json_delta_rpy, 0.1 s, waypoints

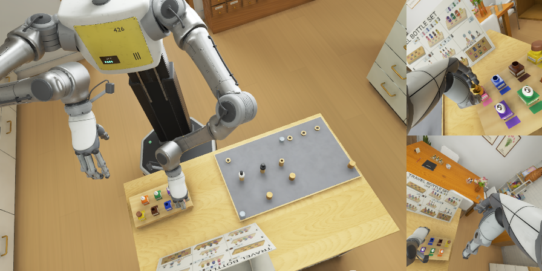R 562 11 548, 0 0 -100, 100 0 0, 104, tips 9 -10 133, 25 112 135, 7 113 135, -11 113 131. L 556 133 87, 0 -2 -100, -98 -21 1, 26, tips 15 -29 134, 26 -72 135, 6 -71 134, -11 -44 66. Base. Camera 951 365 1253, -51 -9 -86, 5 99 -13

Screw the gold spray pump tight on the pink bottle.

{"right": {"position": {"x": 0.6, "y": -0.2, "z": -0.3}, "rotation": {"roll": 0.1, "pitch": 0.0, "yaw": 0.0}}, "left": {"position": {"x": 0.0, "y": -0.2, "z": -0.5}, "rotation": {"roll": 0.7, "pitch": -0.2, "yaw": 27.5}, "grip": 0.22, "thumb": {"thumb_x": 0.5, "thumb_y": -2.5, "thumb_z": 0.0}, "index": {"index_x": 0.0, "index_y": 2.5, "index_z": 0.0}, "middle": {"middle_x": 1.0, "middle_y": 1.5, "middle_z": 1.0}, "ring": {"ring_x": 0.0, "ring_y": 1.0, "ring_z": 5.9}}, "base": {"forward": -0.1, "left": 0.3, "turn_left": 0.0}}
